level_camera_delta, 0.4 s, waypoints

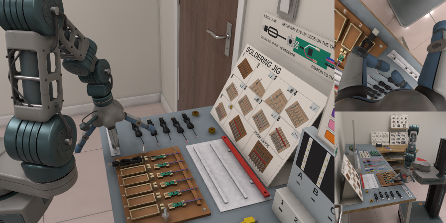R -176 613 783, 13 99 3, -26 1 97, 10, tips 0 -14 127, 123 0 139, 0 16 126, -123 0 139. Base. Camera 1459, -1 53 85, 100 2 0

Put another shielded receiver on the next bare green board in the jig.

R493515509501498500499t500499500i501500500m500500501r499500499 B500500500
